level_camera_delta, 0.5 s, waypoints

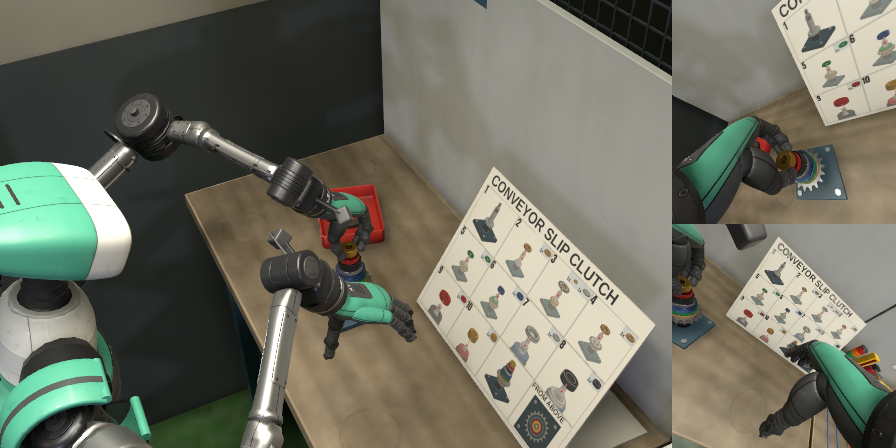R -14 924 855, 1 100 1, 91 -1 41, 96, tips 15 -12 123, 21 106 124, 4 106 125, -12 107 122, -28 103 103. L -37 970 1115, 0 100 0, -72 -1 -69, 25, tips 15 -26 124, 24 -65 125, 6 -68 125, -10 -43 56, -22 -41 51. Base. Camera 1117, -4 63 77, 100 6 0

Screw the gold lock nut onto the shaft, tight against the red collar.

R500500500t499500500i500499500m500500500r500500500l500501499 L492501528500501500504t500502500i500497500m500498500r500500500l500500500 B500500500
